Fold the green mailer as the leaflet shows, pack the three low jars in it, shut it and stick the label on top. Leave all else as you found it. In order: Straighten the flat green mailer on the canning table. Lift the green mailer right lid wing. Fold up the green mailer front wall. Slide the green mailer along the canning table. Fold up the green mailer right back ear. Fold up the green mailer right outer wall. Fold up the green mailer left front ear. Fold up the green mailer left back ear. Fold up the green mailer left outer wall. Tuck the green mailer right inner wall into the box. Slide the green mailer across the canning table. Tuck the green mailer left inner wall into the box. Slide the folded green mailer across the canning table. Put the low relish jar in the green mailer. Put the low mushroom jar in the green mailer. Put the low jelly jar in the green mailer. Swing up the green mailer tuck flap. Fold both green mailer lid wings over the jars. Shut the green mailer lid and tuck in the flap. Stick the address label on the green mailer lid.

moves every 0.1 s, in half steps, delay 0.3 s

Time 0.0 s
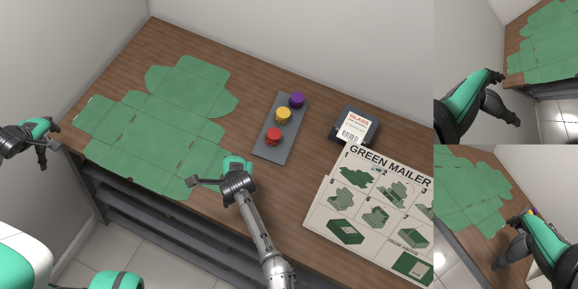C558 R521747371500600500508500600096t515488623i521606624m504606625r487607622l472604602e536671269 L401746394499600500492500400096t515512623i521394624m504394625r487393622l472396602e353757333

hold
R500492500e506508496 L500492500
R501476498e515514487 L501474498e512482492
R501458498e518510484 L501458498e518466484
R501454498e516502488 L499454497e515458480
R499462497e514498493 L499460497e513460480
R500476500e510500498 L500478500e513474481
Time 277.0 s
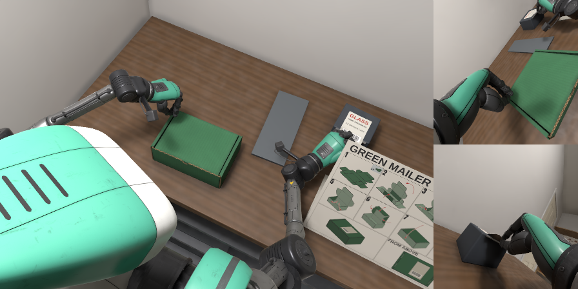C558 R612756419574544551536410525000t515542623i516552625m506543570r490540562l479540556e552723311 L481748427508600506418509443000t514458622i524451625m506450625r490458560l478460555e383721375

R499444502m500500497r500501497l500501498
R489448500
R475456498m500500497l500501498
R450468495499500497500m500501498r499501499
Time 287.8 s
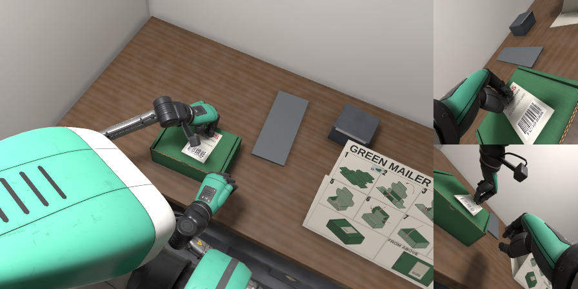C558 R519749370544581540528446579004t515533624i516560625m506544574r490540566l479539559e556731275 L508761417509599506418511444000t515457620i524452625m505452624r490458560l478459554e405730374

L505514513
hold
L497514501
L493514495
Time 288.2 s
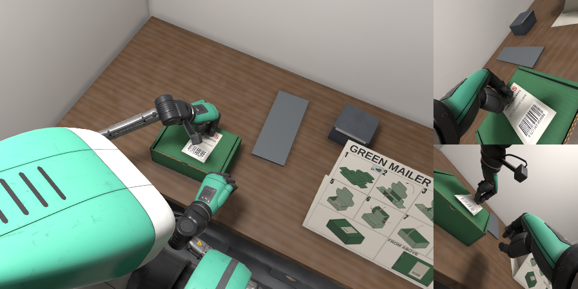C558 R519749370544581540528446579004t515533624i516560625m506544574r490540566l479539559e556731276 L509761419508600505418510443000t515458620i524453625m505452624r490458560l478459554e407729375

L490514487
L485516480i501498501
L483516475
L483518473t501490497i498506498m500505498l501500501
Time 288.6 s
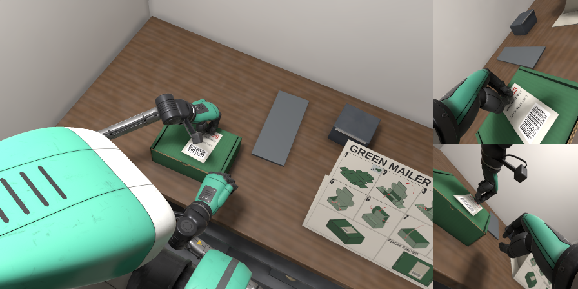C558 R519749370544581540528446579004t515533624i516560625m506544574r490540566l479539559e556731276 L509761419508599506418510443000t515458620i525450626m505450625r490458560l478459554e406730375

L483518473t503479492i496512495m499511495r500500499l501500500
L483516475t503475489i495514493m499513493r500500498l500500498
L483516475t502487494i496509495m501506496r500499497l500499498
L483518475498500504500t500501500i497502499m501499500l500499498
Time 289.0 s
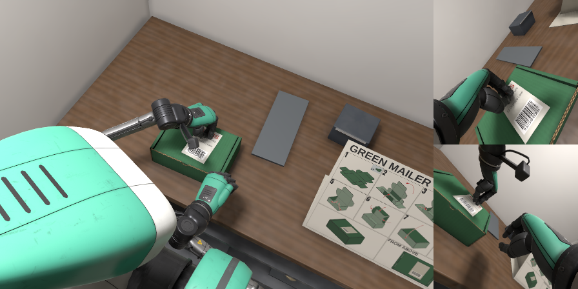C558 R519749370544581540528446579004t515533624i516560625m506544574r490540566l479539559e556731276 L506761414509599506418511443000t515455620i525450626m504451624r490458560l478460555e402731373

L482518472t497510504i498498501m499495503r500499497l500499498
L480518471t498513505i499498501m501494504
L482520472t498512504r499500500l501500500
L483518475i500501500r500501502l501501502
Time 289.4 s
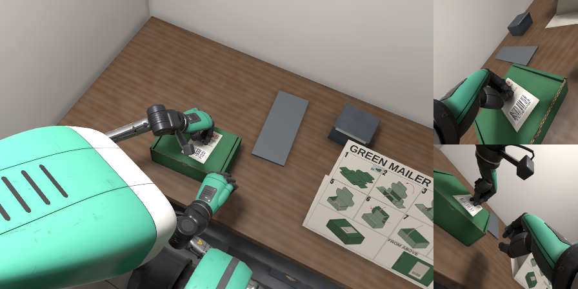C558 R519749370544581539528446579004t515533624i516560625m506544574r490540566l479539559e556731276 L504761411509599506419511443000t516445617i526452624m504456621r490458558l478459553e399731371

L483516475t497511503m500495503r500501503l501501503
L483516473i500501500
L485516476t497511503i500501500r500500502
L484516478
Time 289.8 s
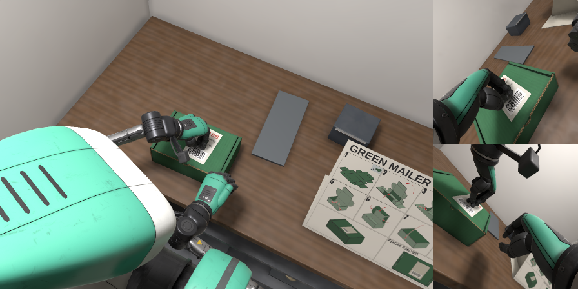C558 R519749370544581540528446579004t515533624i516560625m506544574r490540566l479539559e556731276 L500761405509599506419511443000t516448617i526448626m505455623r490458558l479459552e395732368

L486516478t496510503m499494503
L488516482t496510503
L492516488i501500500
Ll500500501
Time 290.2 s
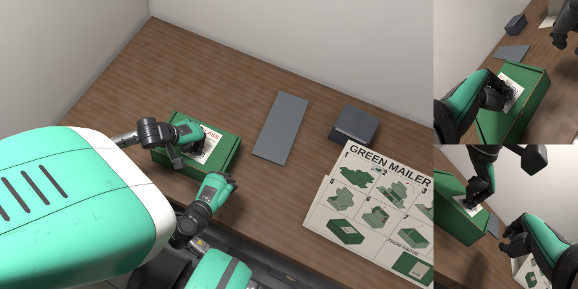C558 R519749370544581539528446579004t515533624i516560625m506544574r490540566l479539559e556731276 L498761401509599506419511443000t516450617i526448626m505456622r490458560l479459554e392733367

hold
Lm500495503
Li499500500
R510494498500508500500t500493500i500507500 L497506497t496508503i500498501m499494503r500501501l501501500
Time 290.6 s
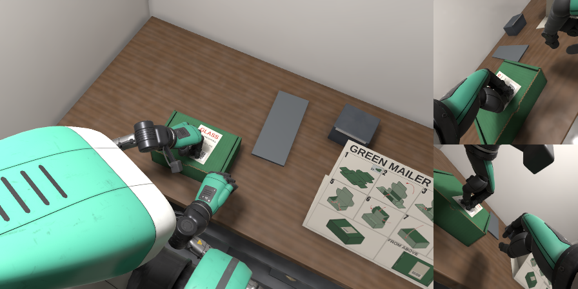C558 R519749370544581539528446579004t515533624i516560625m506544574r490540566l479539559e556731276 L497762399509599506419511443000t516453617i527448626m504454624r490458560l478459555e391733366

R526484492500522500500t500488500i500512500 L495488496t496519504i502488502m500483504r500501503l500500501
R537478486500532500500t500483500i500517500 L494468499498500504500t496530503i502476503m499470504r500501504l500500502
R540476483500536500500t500486500i499514500 L491448505t499528501i500476501m501475501r500501505l500500503
R530482487498528499500 L483434508t501518500i497482498m501484498r500500502l500500502
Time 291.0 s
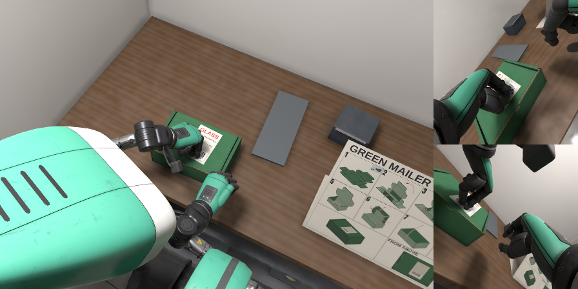C558 R521748369547581536534446577012t515528624i516566625m506544574r490540566l479539559e555732276 L497761399508600505418510443001t513462620i527445627m504447626r490459562l479460555e391733366

R514490493 L474422510t502507501i498491498m502492498r500500502
R504496500501504498500 L468414514t502501501i498495498l500500501
R500500500 L465410515t501499501i498499499m501498499l501501502
L471430511t501499501i498501499l501501501
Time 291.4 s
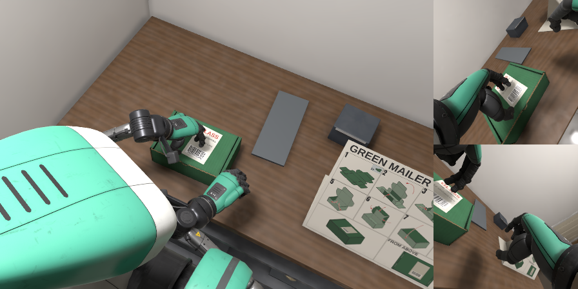C558 R527744366552581527548447570032t515514624i515580625m506544574r490540566l479539559e553734278 L494750400507600505419509443052t512488622i527421627m505422627r490460565l478460558e391731369

L484466506
Lt501499501
hold
Lt501499501
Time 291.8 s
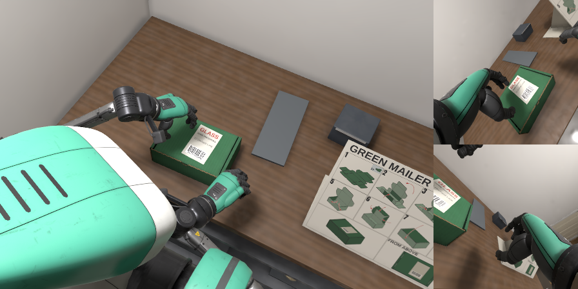C558 R528744366553581527548446569033t515514624i515580625m506544574r490540566l479539559e552734278 L487733403507600505419509443054t514488623i524419626m506419626r490460567l479461559e389725375

hold
hold
hold
hold
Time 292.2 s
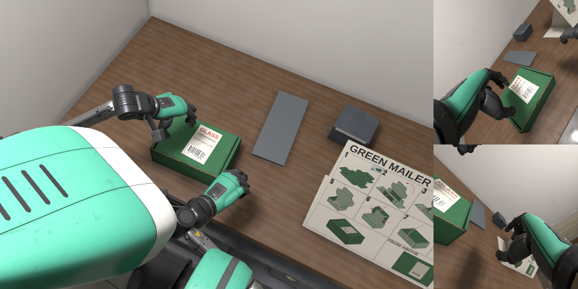C558 R528744366553581527548446569033t515514624i515580625m506544574r490540566l479539559e552734278 L487733403507600505419509443053t515487624i524419626m506419626r490460567l479461559e389725375

hold
hold
hold
hold
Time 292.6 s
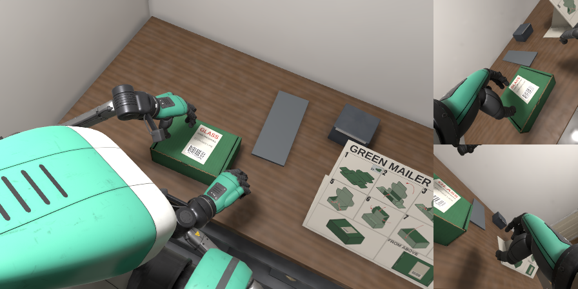C558 R528744366553581527548446569033t515514624i515580625m506544574r490540566l479539559e552734278 L487734403507600505419509443053t515487625i524419626m506419626r490460567l479461559e389725375

done
